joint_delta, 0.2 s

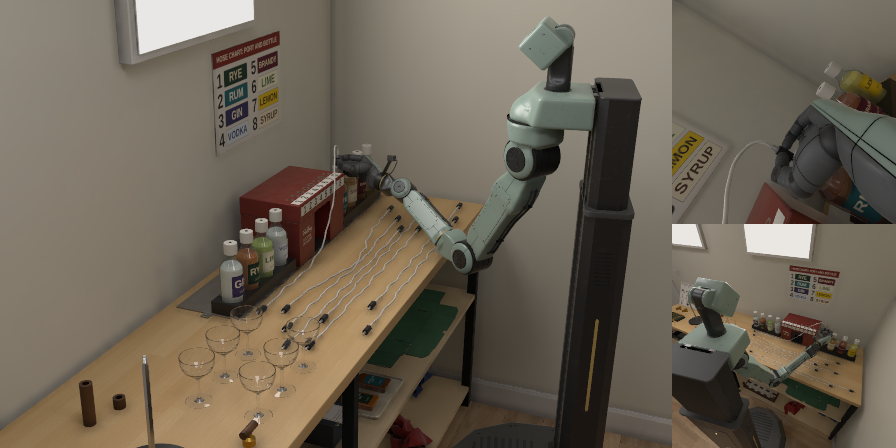R joints 45 24 90 42 -22 58, 690 -463 217, 98 13 16, 13 -99 0, 1, tips 24 42 129, 24 69 131, 8 54 76, -14 52 68. Torso joints 516. Base. Camera 155 2368 1125, 17 -91 -37, -98 -19 0

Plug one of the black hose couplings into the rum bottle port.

R500495483523509474499t502524485i506476483m500500499r500500499 B500500500
